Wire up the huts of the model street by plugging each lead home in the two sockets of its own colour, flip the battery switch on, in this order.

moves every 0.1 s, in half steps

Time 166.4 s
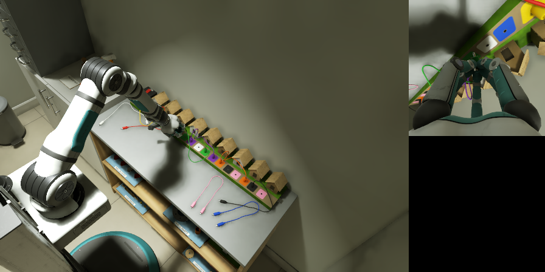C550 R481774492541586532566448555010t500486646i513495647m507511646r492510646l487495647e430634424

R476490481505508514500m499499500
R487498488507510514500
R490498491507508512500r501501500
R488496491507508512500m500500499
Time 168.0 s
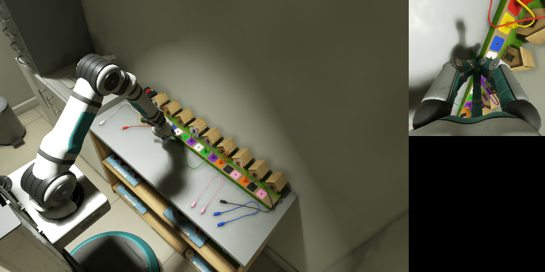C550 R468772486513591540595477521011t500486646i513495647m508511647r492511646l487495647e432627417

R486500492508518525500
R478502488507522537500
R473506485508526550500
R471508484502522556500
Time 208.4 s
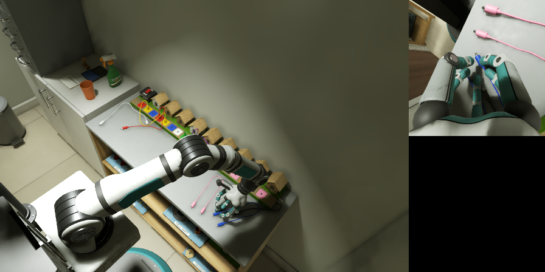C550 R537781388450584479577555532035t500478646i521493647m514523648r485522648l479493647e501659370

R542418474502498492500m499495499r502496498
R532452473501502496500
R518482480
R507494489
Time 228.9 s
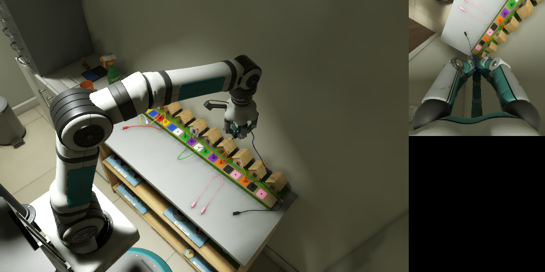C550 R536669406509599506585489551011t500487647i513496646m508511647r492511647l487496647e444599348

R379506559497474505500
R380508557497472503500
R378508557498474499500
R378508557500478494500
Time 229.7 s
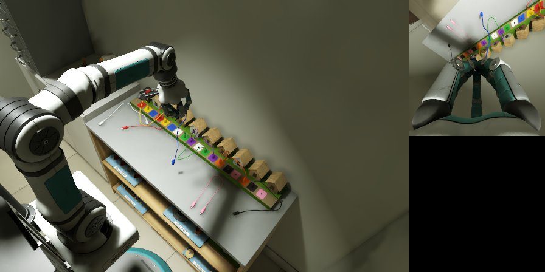C550 R485676431521597512562477575011t500486647i513496646m508511647r492511647l487496647e424596336

R431594544523492481500
R446610542524496488500
R455618544520498493500
R458618549516500496500
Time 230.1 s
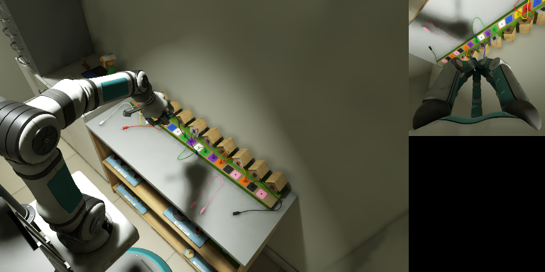C550 R472698441530591528556459572011t500486647i513496646m508511647r492511647l487496647e424596337

R461616554508502500500
R462616560499502502500
R463614563492504500500
R462614565488506497500
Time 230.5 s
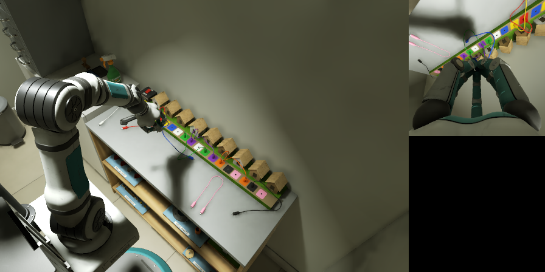C550 R463722454532591527557459571011t500486647i513496646m508511647r492511647l487496647e428600360

R462612565487508495500r508499496
R464610565490508491500
R471604571496508491500
R483594582506508493500
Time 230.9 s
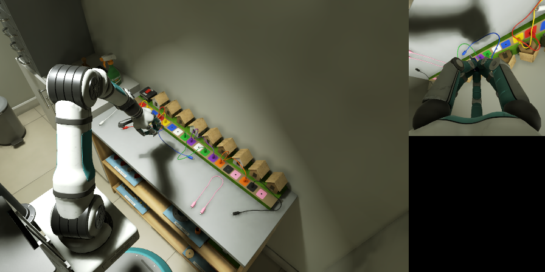C550 R456746469538591518559461571011t500486647i513496646m508511647r492511646l487496647e427614388

R501578598515508498500m492498496
R517562610521510499500r508499497
R525554616522510502500
R532552614522508502500
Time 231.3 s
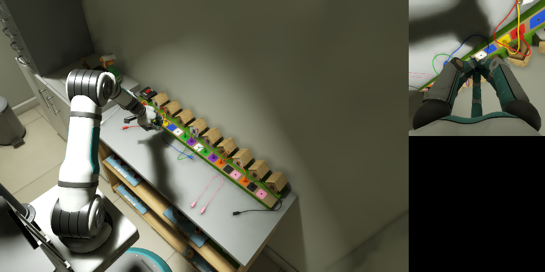C550 R457761492540588526563453562011t500486647i513496646m508511646r492511646l487496647e428632406

R540556599518506501500r508500498
R544558578515506500500m492498497
R542554554511506499500
R535540534506504500500
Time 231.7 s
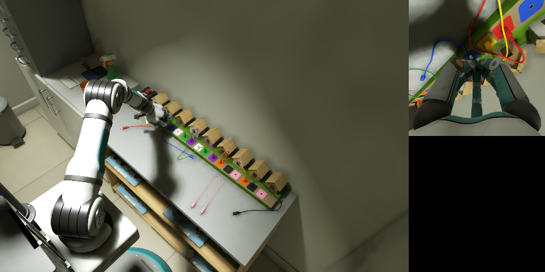C550 R465774510542585532566447554011t500486647i513496646m508511646r492511646l487496647e431649416

R523520514m491498497
R510502503
hold
hold
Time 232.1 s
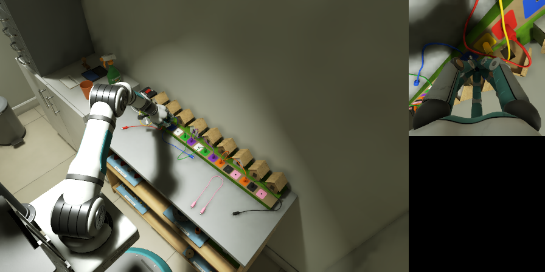C550 R467777512542585533566447553011t500486647i513496646m508511647r492511647l487496647e433653418

Rr509499498
hold
R503498497
R503496497
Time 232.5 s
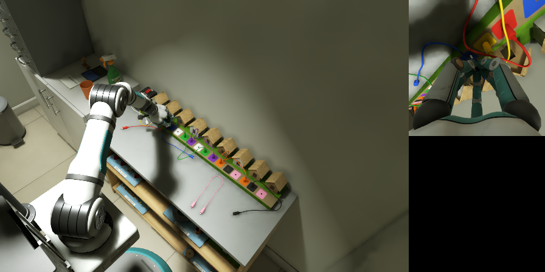C550 R467777512542585533566447553011t500486647i513496646m508511647r492511647l487496647e433653418

R503496497
Rr508499497
R501498496m491498496r508499496
hold
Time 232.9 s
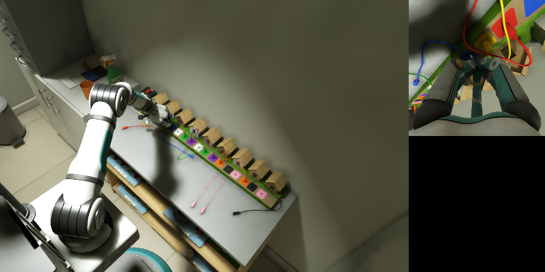C550 R468777512542585533566447553011t500486647i513496646m508511647r492511647l487496647e433653417

R510500494
R521502491
R523504492
R518504496501502498500m492498496
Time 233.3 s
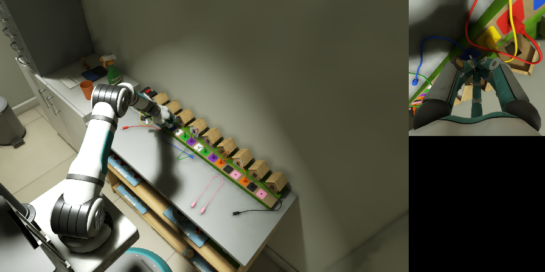C550 R471778511542585533566447553011t500486647i513496646m508511647r492511647l487496647e435653417

R510504501
R506504500
R503504495506500493500
R500502492512500485500
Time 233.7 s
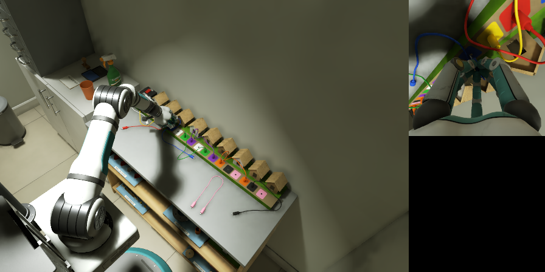C550 R473779511544583534565444551011t500486647i513496646m508511646r492511646l487496647e435655418

R492502490518500478500
R490502489521500475500
R488506489521500475500
R488506491521500475500
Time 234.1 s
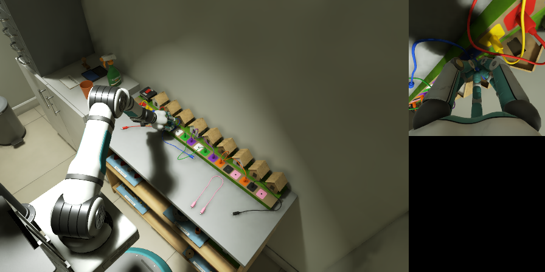C550 R472779510558569544554427543011t500486647i513496646m508511646r492511647l487496647e430656419

R490506491516500479500
R489508493506500493500
R493506494499500502500
hold
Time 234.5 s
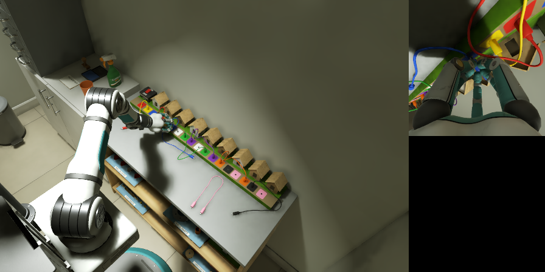C550 R470780509563561549548421538013t500486647i513496646m508513647r492513647l487496647e428658420

R500504494m491496496r508496496
Rr508495496
R501504496m491495496
Rr508494496
